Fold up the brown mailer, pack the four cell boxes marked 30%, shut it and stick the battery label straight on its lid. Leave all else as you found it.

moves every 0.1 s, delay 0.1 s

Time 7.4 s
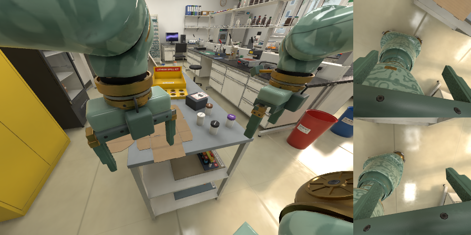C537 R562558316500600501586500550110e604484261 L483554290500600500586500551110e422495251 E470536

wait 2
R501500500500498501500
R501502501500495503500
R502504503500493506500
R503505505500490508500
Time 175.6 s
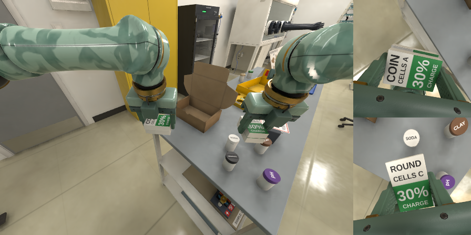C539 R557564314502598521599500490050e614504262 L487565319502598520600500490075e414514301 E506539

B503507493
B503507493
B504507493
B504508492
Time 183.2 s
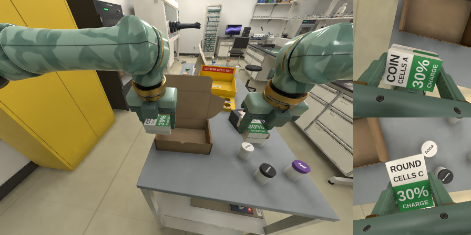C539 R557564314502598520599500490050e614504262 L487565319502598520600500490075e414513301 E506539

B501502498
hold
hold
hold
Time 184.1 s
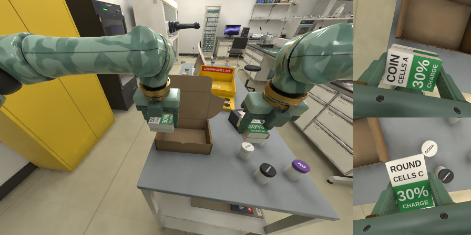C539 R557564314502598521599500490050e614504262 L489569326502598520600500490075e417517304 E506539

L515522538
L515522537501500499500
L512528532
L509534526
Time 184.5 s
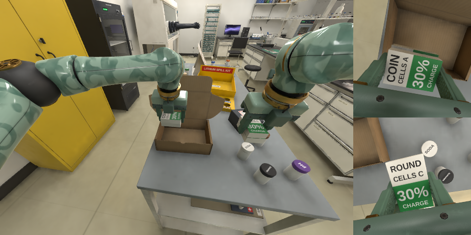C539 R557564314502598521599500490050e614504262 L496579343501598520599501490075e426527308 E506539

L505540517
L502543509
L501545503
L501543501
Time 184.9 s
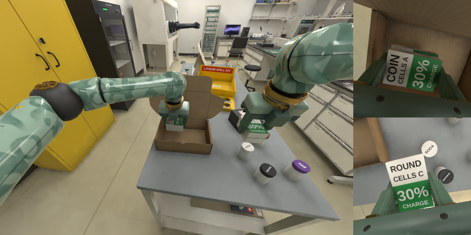C539 R557564314502598521599500490050e614504262 L498596351502598520599500490075e431539311 E506539

L500532500
L500519499500499500511
L500507499
L500501499
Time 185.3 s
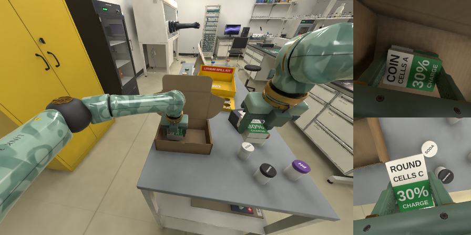C539 R557564314502598521599500490050e614504262 L498611351502598520600500490079e432548311 E506539

hold
L500496499
L500478499
L499459499
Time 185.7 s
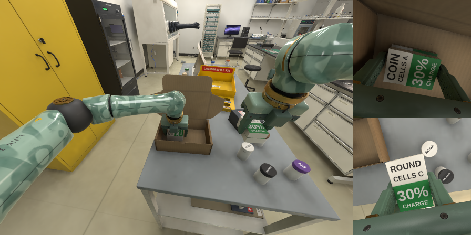C539 R557564314502598520599500490050e614504262 L498610351501598520600500491086e432548311 E506539

L497451498
R497500501 L493452496500501500497
R484506513 L482459492
R471512525 L470465489499500500497
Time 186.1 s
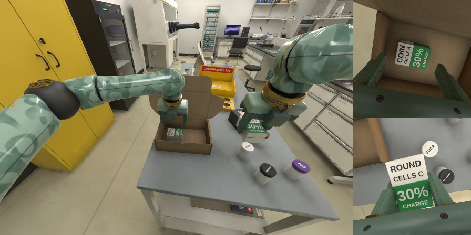C539 R555565315502598521599500489050e613504262 L496589350502598521599500490083e429536310 E506539

R464515530 L462471487
R463516531 L460474485498500500497e463487487
R464515530501499500500 L460474484e464489485
R464515530 L460474484499500501497
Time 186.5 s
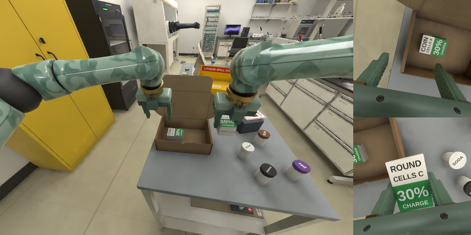C539 R541572329503598520599499489050e600505276 L480576344503598519599499490077e414528305 E506539

R463515531 L460474485498500501500
R465516530 L463477486498500501497
R472521526 L477486491
R479528521501499501500 L492495496499500500497
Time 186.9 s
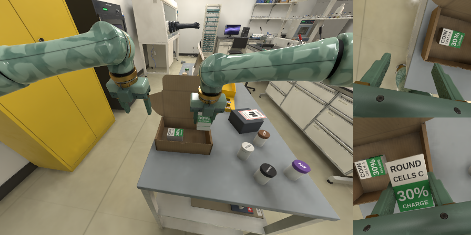C539 R526579342503598520599499490050e583511288 L464566338502598518599500490071e400523297 E506539

R489536515
R497543508 L500500500500500501497
R500547503 L500500499
R500547500 L500499499500500500497
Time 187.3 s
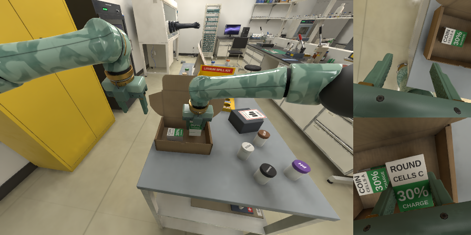C539 R522596348502598520600500491050e575522294 L463565338502598518599500490065e398522296 E506539

R500533499
R500519499501500500511 L500500499500499500497
R500507499
L500499499500500500497
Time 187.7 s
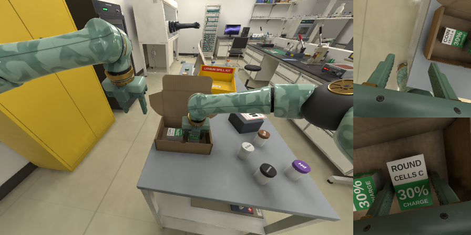C539 R522609348503598521600499490061e574531296 L463566338501598517600500491059e398522296 E506539

R500500499
R500496499 L500500500500500500497
R500479500
R501460500e502475495 L500499499500500500497
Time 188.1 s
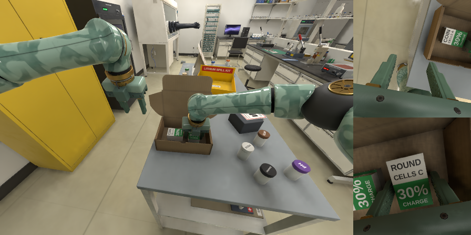C539 R522608348502598521600500490061e575531296 L463566338502598517600500490053e398522296 E506539

R503451499e504469492
R506452496499500500497
R515459490
R526465484499500500496
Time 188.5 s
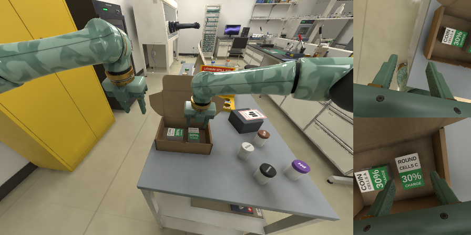C539 R524587347502598521600500491058e577519293 L463566338502598517600500490050e398522296 E506539

R533470480
R535473478498501500497
R535474478
R535474478498500499500
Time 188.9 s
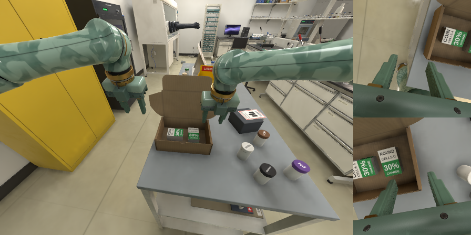C539 R537574338501598520600501490053e591510285 L463566338502598517600500490050e398522296 E506539

R536474478
R534476479498500500500
R521485486
R507495495499500499497
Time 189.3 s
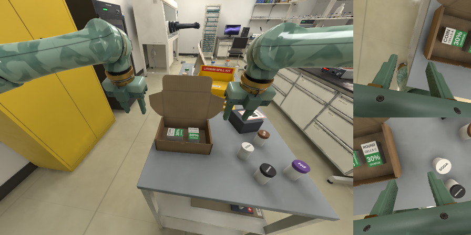C539 R552564329501598518600501491053e604505273 L463566338502598517600500490050e398522296 E506539

hold
hold
hold
hold
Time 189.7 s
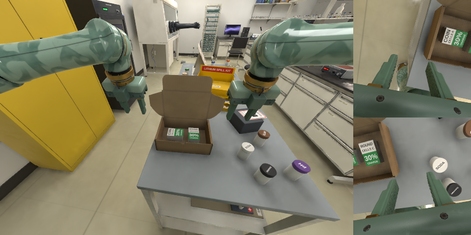C539 R552563329502598517600500491050e605505272 L463566338502598517600500490050e398522296 E506539

hold
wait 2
B499500500
B493503500
B483506501
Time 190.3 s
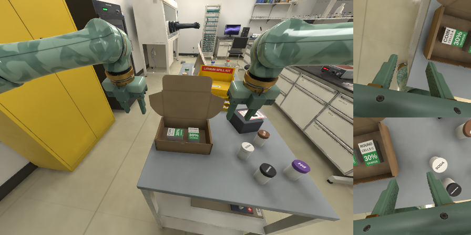C539 R552563329502598517600500491050e605505272 L463566338502598517600500490050e398522296 E506539

B479507501
B485505501
hold
hold
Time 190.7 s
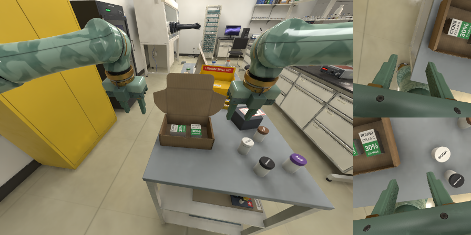C539 R553563329502598518600499491050e606505273 L463565338502598518600500490050e399522298 E506539

R501502503
hold
hold
hold
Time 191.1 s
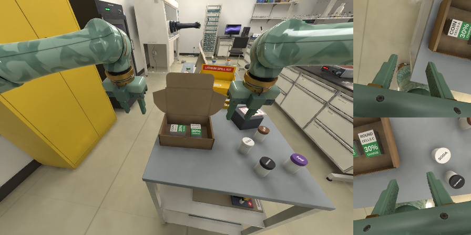C539 R552563329502598517600500491050e605505272 L463566338502598517600500490050e398522296 E506539

hold
hold
hold
R502497506503493501500 L500497506502507498500
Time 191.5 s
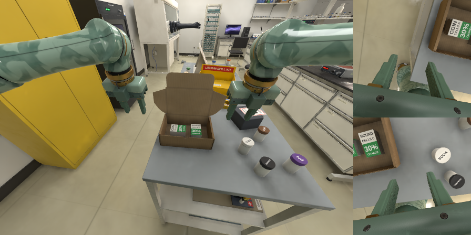C539 R552564329502598517600500491050e605505272 L463566338502598517600500490050e398522296 E506539

R505495514505486503500 L501494514504514497500
R505494517505484503500 L501494517505516496500
R505493516506484503500 L501493517506516496500
R505492515506484503500 L500493516506516496500
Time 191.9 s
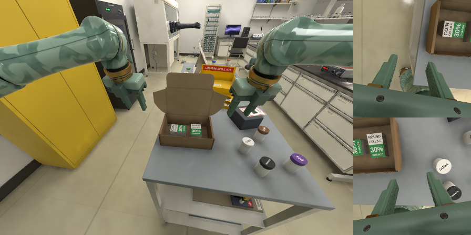C539 R554562334496597523600503508050e608509272 L463564343509597521596497474050e397526296 E506539

R505493515506484503500 L501493516505516496500
R505494516506484503500 L501493516505516496500
R505494515506484503500 L501493515506516496500
R504493515506484503500 L501493515506516496500
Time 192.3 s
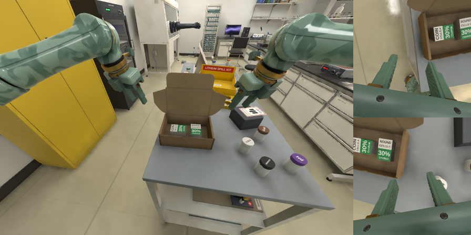C539 R556559341485595529594505532050e612515272 L464561350521595525587494450050e396531297 E506539

R505493515506484503500 L501493515505516496500
R505493515506484503500 L501493515505517496500
R505493515506484503500 L501493515506517495500
R504493514506484503500 L501493515506516495500
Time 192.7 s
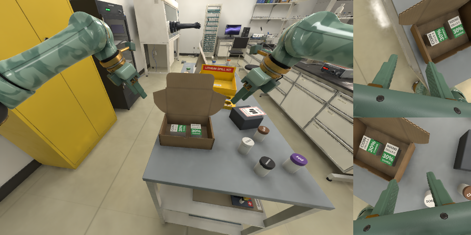C539 R559556348473591532583506555050e614521273 L464558357533591525571494430050e397535298 E506539

R504494514506484503500 L501493515505516496500
R504495514505484503500 L502494515505516496500
R504496515505484503500 L502496515505516496500
R501499515505483503500 L503498515505517497500
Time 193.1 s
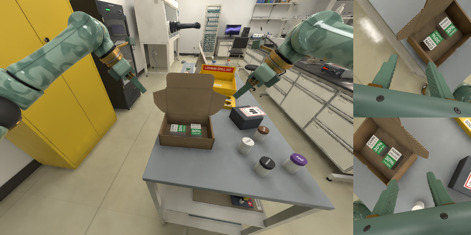C539 R561553354461587531567504575050e613525275 L465555364545587522551496414050e400538300 E506539

R499504516505483502500 L506503515505517497500
R494514517503485502500 L511514515503516498500
R487525517501487501500 L516525515502514499500
R481535515501491500500 L522534512501509499500
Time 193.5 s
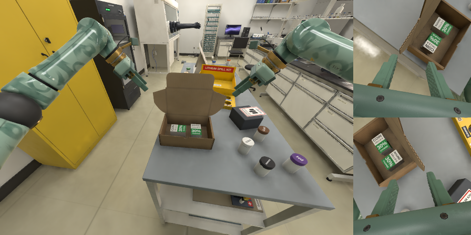C539 R560556362450583525546501589050e607530282 L468558371554583514527499404050e408541305 E506539

R478536511501495500500e485516512 L524536508500504500500
R486522505 L515523503
R496506501 L505506500501500500500
hold
